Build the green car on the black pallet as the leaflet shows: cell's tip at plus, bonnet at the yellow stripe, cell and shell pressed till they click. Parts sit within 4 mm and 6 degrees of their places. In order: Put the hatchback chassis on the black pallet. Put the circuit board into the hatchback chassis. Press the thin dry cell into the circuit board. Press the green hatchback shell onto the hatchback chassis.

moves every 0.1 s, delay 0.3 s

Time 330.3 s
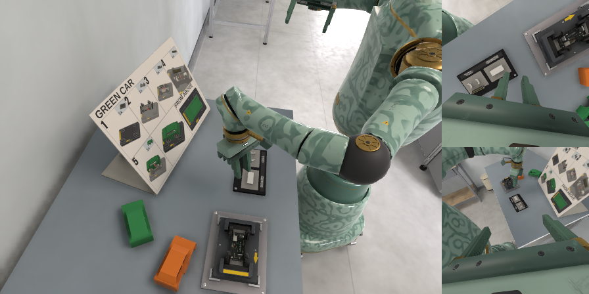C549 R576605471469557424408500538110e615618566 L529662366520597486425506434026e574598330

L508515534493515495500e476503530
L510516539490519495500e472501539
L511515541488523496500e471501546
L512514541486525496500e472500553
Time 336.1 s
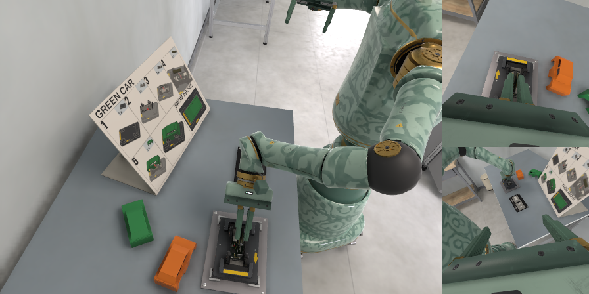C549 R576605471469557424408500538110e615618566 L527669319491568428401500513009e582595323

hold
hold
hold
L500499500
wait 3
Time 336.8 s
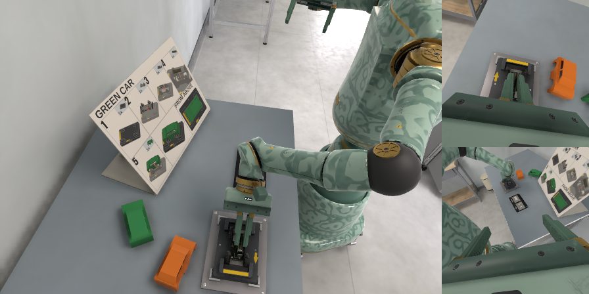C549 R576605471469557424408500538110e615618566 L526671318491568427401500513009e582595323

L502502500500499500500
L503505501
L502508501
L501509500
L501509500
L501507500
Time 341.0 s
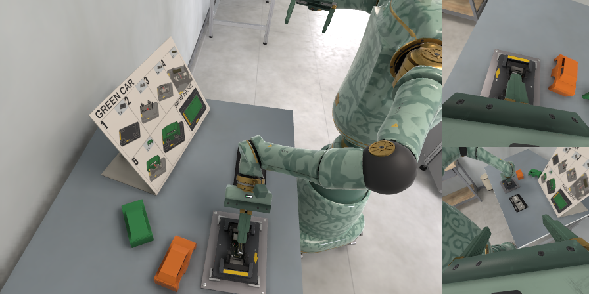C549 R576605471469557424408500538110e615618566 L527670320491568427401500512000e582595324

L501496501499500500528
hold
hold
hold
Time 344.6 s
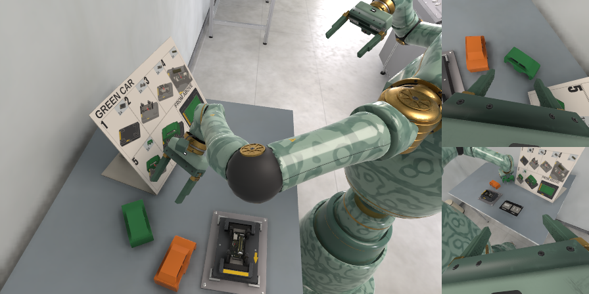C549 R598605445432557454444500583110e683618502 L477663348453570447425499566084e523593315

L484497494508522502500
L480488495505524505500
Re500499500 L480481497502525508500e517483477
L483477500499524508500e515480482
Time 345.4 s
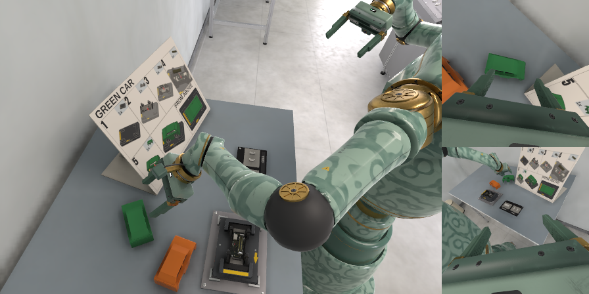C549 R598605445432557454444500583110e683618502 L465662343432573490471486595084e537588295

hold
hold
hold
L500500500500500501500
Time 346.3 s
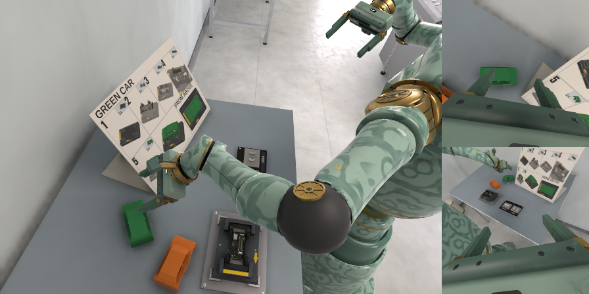C549 R598605445432557454444500583110e683618503 L462657344427568499487487598084e539585293

L484505501499516503500e497496504
L484506501498519503500e497497504
L485505500498521503500e497497504
L489506499496523503500e497497504
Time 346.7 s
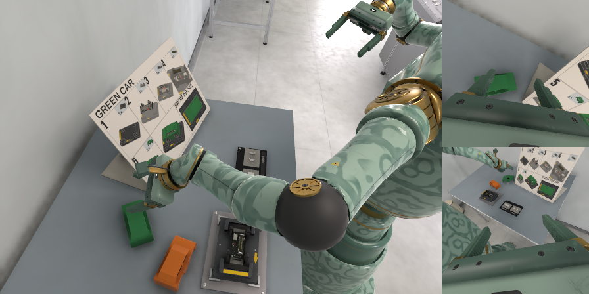C549 R598605445432557454444500583110e684617502 L456658344426566509501487599084e538584294

L493507497495524503500e496498505
L497508495495525502500
L502510493494526501500
L507509491494525500500
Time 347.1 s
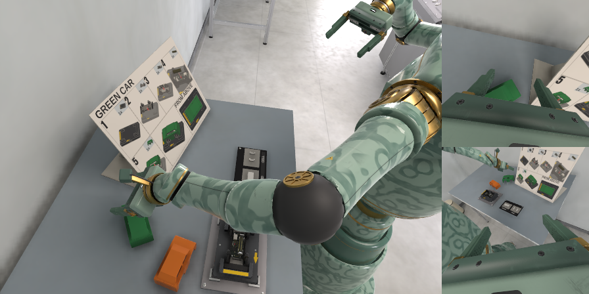C549 R598605445432557454444500583110e683618502 L450661344429564529532493594084e536583296

L511509488494524498500
L514508486495522497500e496500505
L515507485495520496500e495500506
L515506485496517496500e497501504
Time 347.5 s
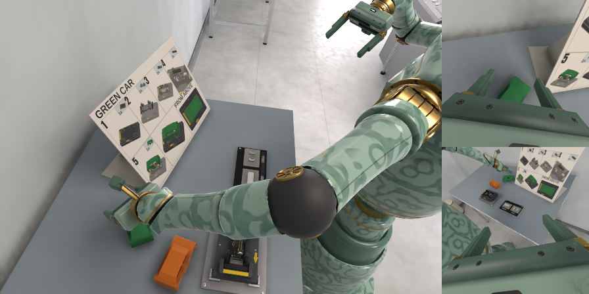C549 R598605445432557454444500583110e684618502 L450665341443567548566502576084e535583297

L514505487497514496500e498502503
L512503489497511497500
L509501491498508498500
L505500494499505498500
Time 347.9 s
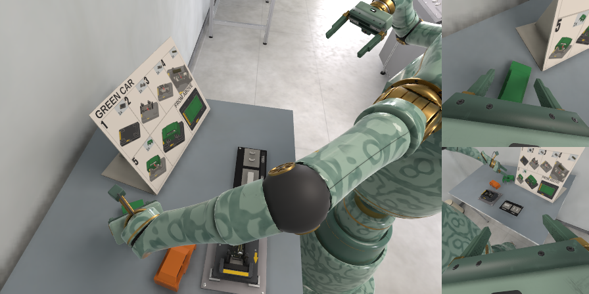C549 R598605445432557454444500583110e684618502 L457668335463574557585502552084e533583299

hold
L501500499
hold
hold
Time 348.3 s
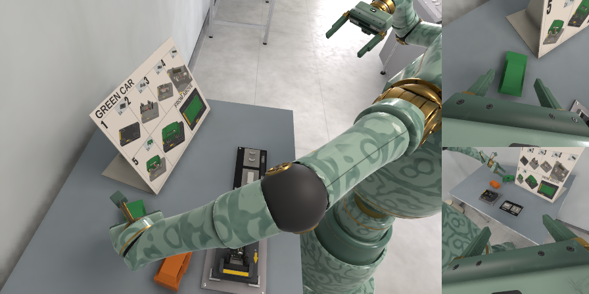C549 R598605445432557454444500583110e684618502 L461669332474576559592500540084e533584300

hold
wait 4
L496503505501500501500
L493508510502501502500
L494512510
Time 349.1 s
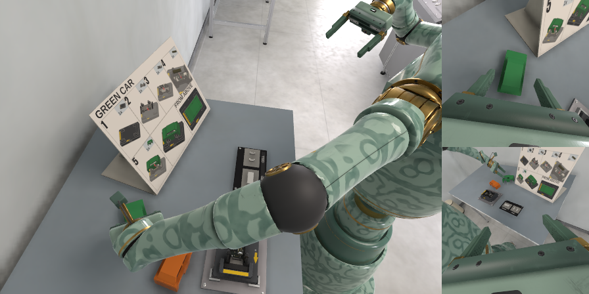C549 R598605445432557454444500583110e684618502 L461669332474577559592500540084e533584300

L496514508
L497514507
L498514507
L498513507
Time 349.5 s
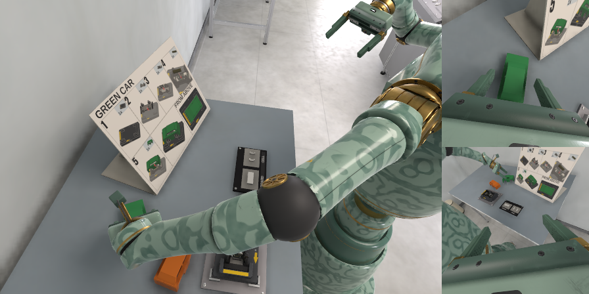C549 R598605445432557454444500583110e684618502 L458673335474575560592501539084e533590300

L497512507
L498511506500500501500
L498509505
hold
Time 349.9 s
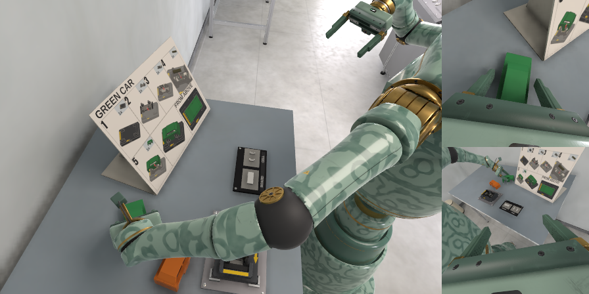C549 R598605445432557454444500583110e684618502 L457679337474575560592500540084e533599300

L500501500
hold
hold
L500500500500500500465
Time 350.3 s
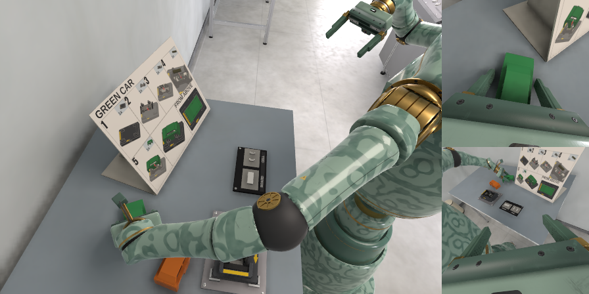C549 R598605445432557454444500583110e684618502 L456683339473575560592501540084e533605302

hold
hold
hold
L501499500
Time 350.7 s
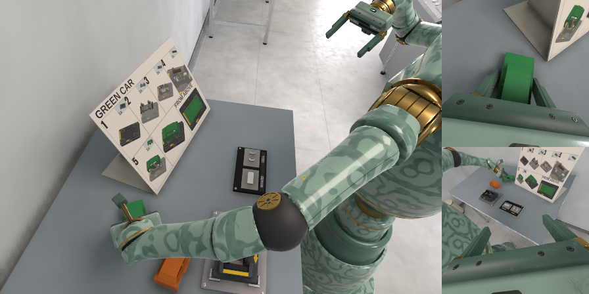C549 R598605445432557454444500583110e684618502 L456683339473575560592501540058e533605302

hold
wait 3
L501487499500498500500
L501476498500495500500
L504477498500490500500
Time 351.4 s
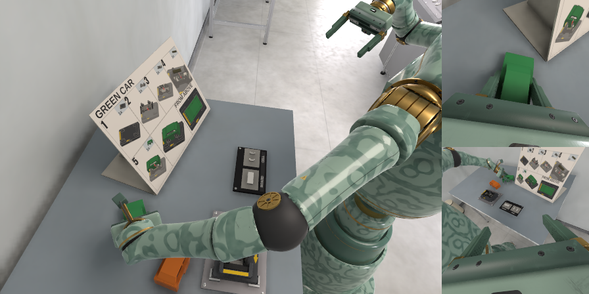C549 R598605445432557454444500583110e684618502 L456683339473575560592501540058e533605301

L506484497500485499500
L507489496500482499500
L506490495500482499500
L505491495500482499500
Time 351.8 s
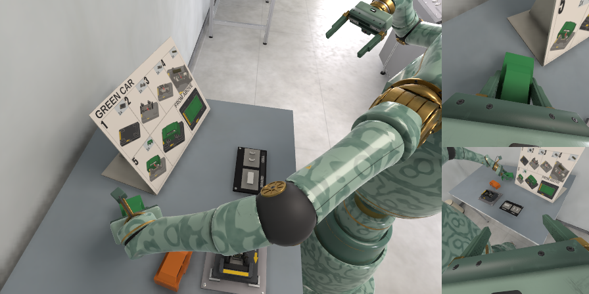C549 R598605445432557454444500583110e683618502 L457675339468575558588502547058e533592300

L504492495500482500500
L503494496500482500500
L502494496500482500500
L502494496499482500500
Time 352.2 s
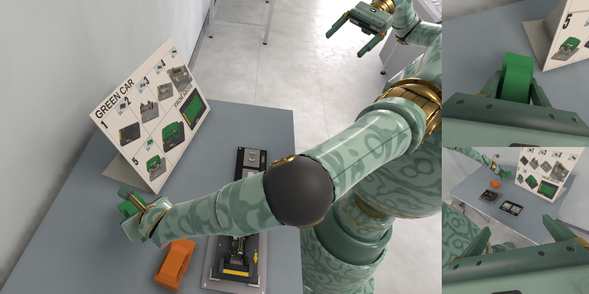C549 R598605445432557454444500583110e684618502 L459671338454575547572501569058e534579299

L503495497499482499500
L503495497500482499500
L503495496500482500500e506504492
L505496495500482500500e505505493
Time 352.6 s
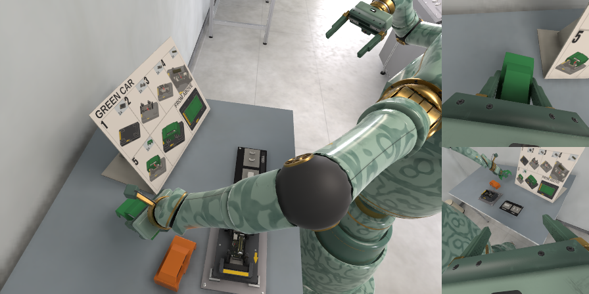C549 R598605445432557454444500583110e683618502 L460669335443575533551501586058e537575297

L506496495500482500500
L507496494499482500500
L509497495499482500500
L512498494500482500500
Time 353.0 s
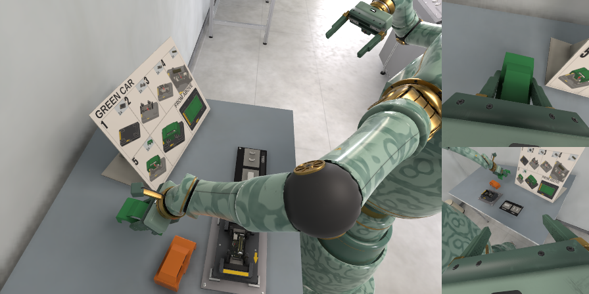C549 R598605445432557454444500583110e683618502 L462667334437576516525500597058e539576294

L514497494500482500500
L517497493500482500500
L519498493500481500500
L521499492499481500500
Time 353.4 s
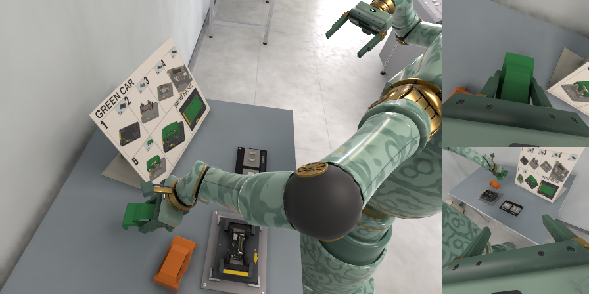C549 R598605445432557454444500583110e683618502 L466666331435576498497500600058e539576294

L523499492499482499500
L526499492500482499500
L527499492500482500500
L529499491500482500500
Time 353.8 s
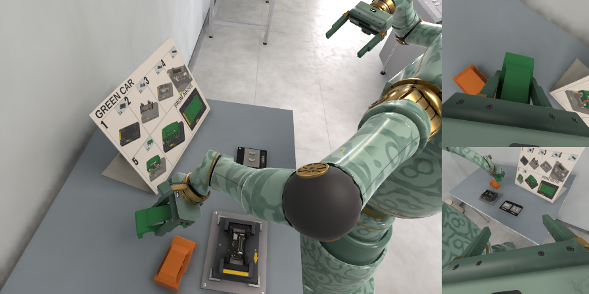C549 R598605445432557454444500583110e683618502 L474665328438576480469500595058e539577294

L530500491500481499500
L531500491500481499500
L532500491499482499500
L533501491499482499500
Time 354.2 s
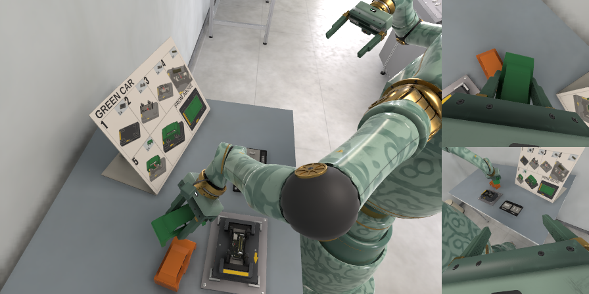C549 R598605445432557454444500583110e683618502 L486664325445576464445500583058e539577294

L533501492500481499500
L532501492500481500500
L531502492500481500500
L530503492500481499500
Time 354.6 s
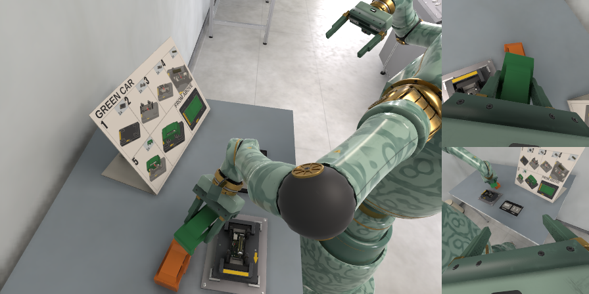C549 R598605445432557454444500583110e683618502 L500665322458576451424500565058e538578295

L528503493500482499500
L526503494500482499500
L524504494500482499500
L518504495500485499500
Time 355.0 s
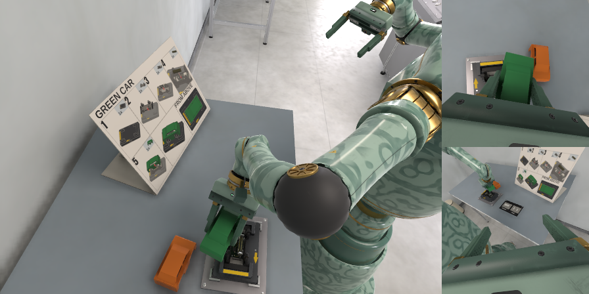C549 R598605445432557454444500583110e683618502 L514665320473576441409499541058e537579296

L512503497500490499500
L506502499500495500500
L502501500500498500500
hold
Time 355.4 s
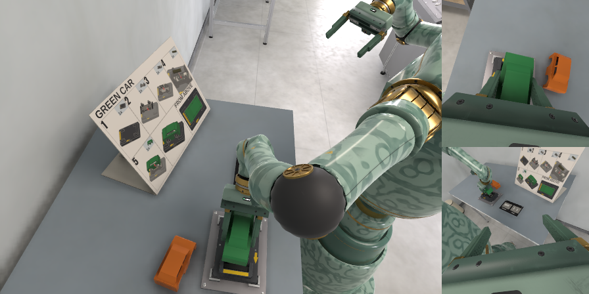C549 R598605445432557454444500583110e683618502 L523667318487577437402500519058e536580296

hold
hold
hold
hold
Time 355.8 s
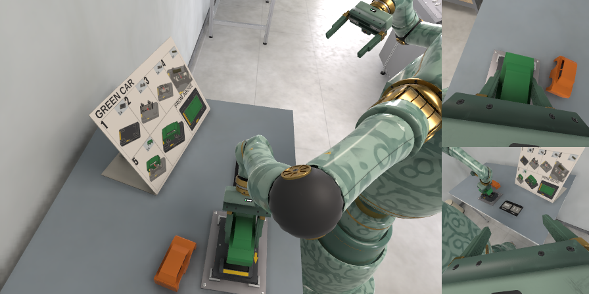C549 R598605445432557454444500583110e683618502 L525667318492577436401500512058e536581296

L499502500499500501500
L497505500
L498510500
L500515500
L500515500
L500512500
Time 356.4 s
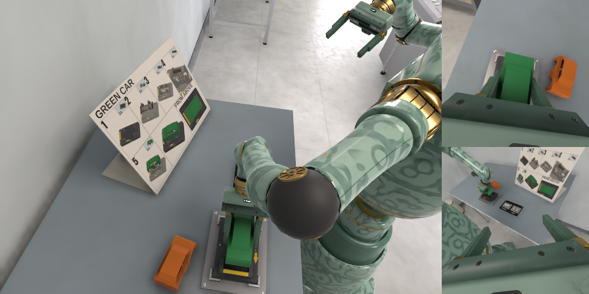C549 R598605445432557454444500583110e683618502 L524669318492576435401500512058e535582297

L501509500
L501507500
L500507500
L500507501
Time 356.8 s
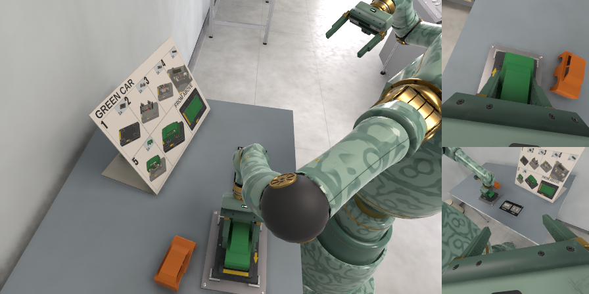C549 R598605445432557454444500583110e683618502 L524675318492576435401500512058e534587298

L500507500
hold
hold
hold
